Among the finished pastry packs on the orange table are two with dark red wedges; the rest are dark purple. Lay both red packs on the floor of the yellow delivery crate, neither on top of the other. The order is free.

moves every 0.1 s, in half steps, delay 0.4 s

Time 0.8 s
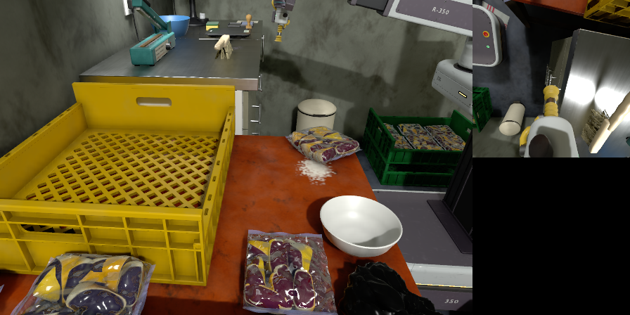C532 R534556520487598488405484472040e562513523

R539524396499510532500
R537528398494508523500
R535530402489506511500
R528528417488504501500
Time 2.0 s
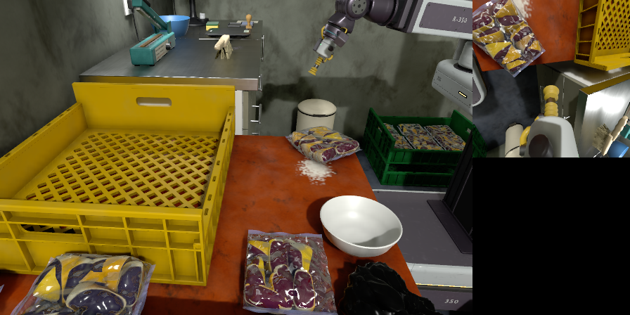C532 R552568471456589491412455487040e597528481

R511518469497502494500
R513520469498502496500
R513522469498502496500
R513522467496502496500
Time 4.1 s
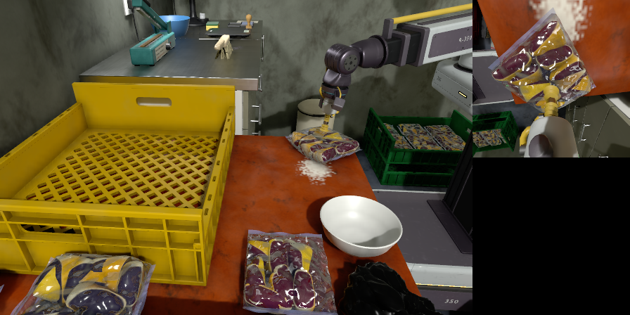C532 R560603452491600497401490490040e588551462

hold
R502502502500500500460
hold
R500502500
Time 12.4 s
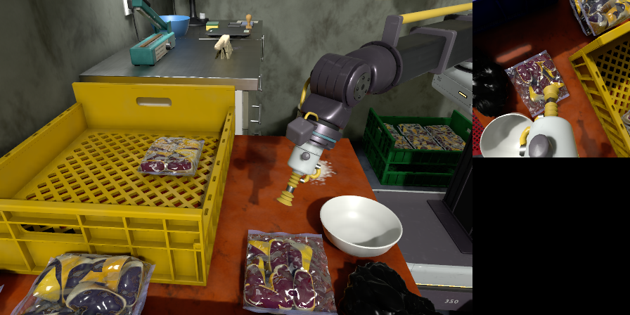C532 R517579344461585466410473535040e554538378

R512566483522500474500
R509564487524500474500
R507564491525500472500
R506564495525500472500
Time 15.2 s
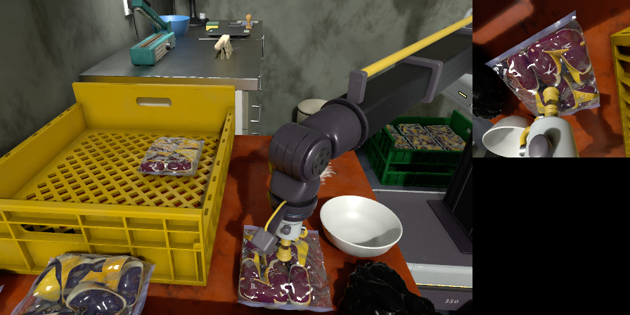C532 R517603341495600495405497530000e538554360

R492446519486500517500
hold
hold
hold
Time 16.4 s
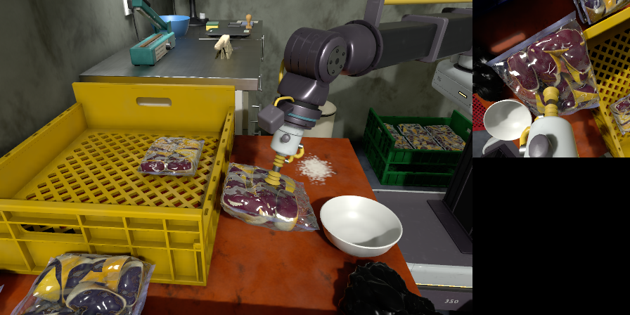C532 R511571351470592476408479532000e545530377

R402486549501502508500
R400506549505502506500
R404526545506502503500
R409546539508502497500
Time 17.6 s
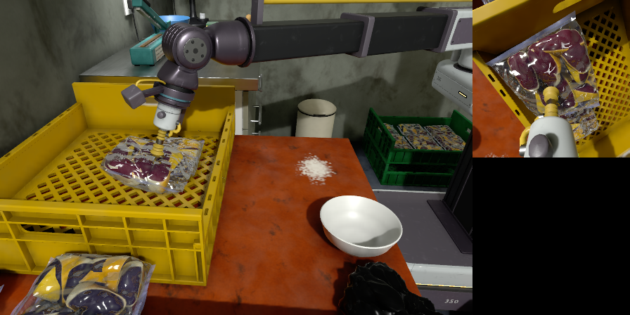C532 R463575375466592481409473532000e501531396

R488564503508500483500
R494544501505500491500
R498532500
R500518498
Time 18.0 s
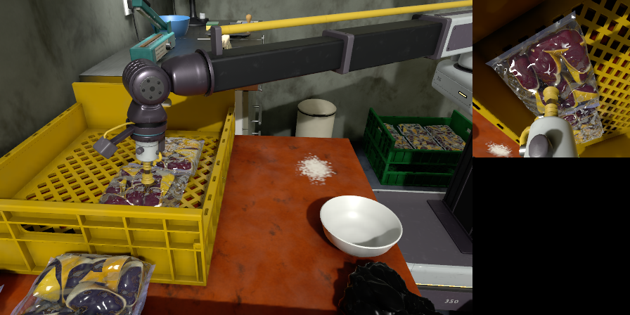C532 R455594377490599495405492529000e484543391

R500512500500500500530
hold
hold
hold
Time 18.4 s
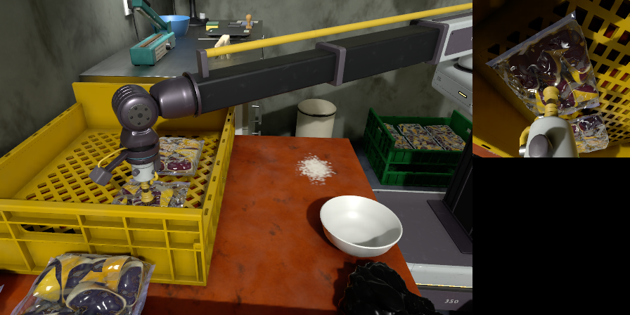C532 R454603377496600498404497529000e478553389

hold
hold
hold
hold
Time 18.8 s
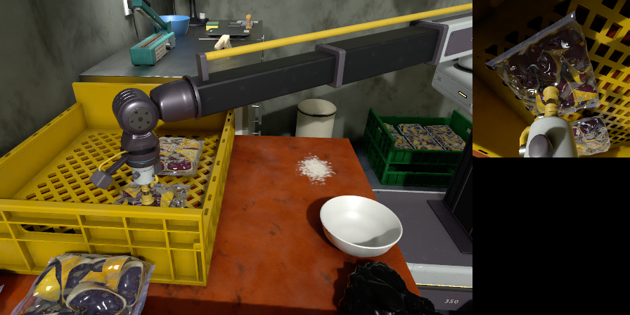C532 R454604377496600498404497529000e478554389

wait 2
R500486500
R502468500498500502500
R504444502493500511500
R506426503490500519500
R511416507486500525500
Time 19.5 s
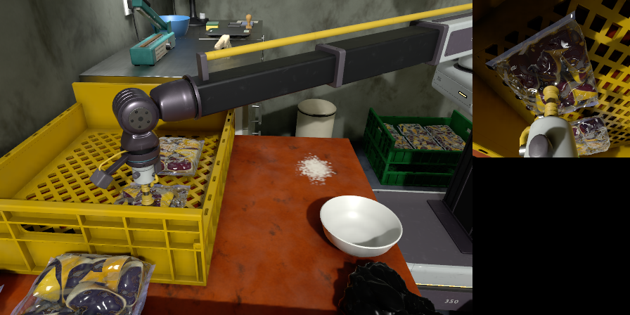C532 R454604377496600498404497529040e478554389

R515416509485500530500
R521418510483500532500
R523422512485500532500
R530420515485500532500
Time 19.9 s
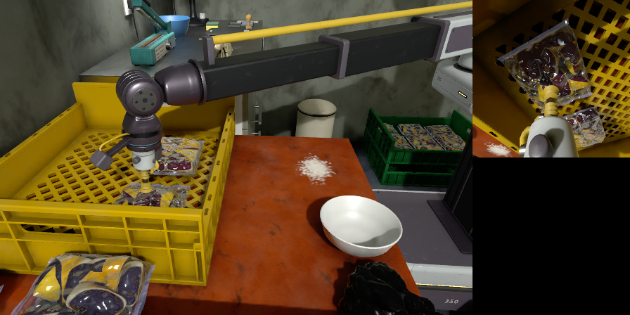C532 R455594377490599495405492529040e482546391

R532424517485500530500
R532430517486500525500
R527444514490500517500
R517470508495500509500
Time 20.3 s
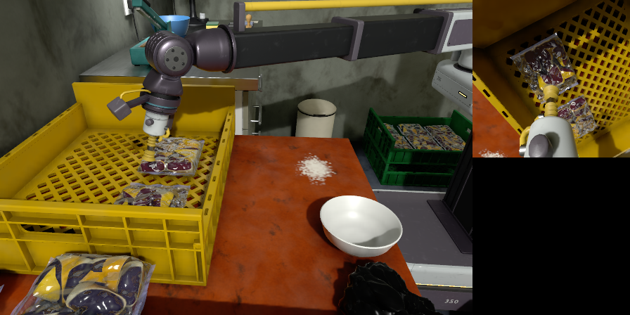C532 R458577379469594484408475531040e495533398

hold
hold
R498500500
hold
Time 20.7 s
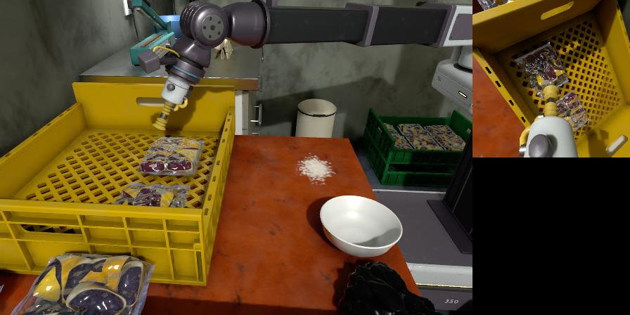C532 R464564382454586476413463534040e509525405

hold
hold
hold
hold
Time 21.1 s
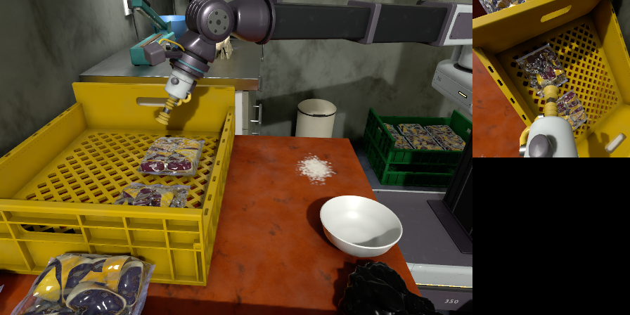C532 R465563383453585475414462534040e510524406

hold
hold
hold
hold
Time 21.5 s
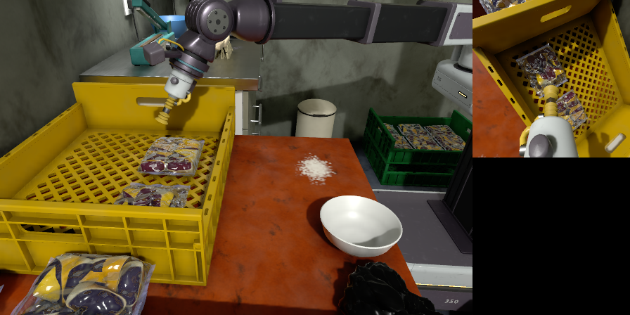C532 R465563383453585475414462534040e510524406

done
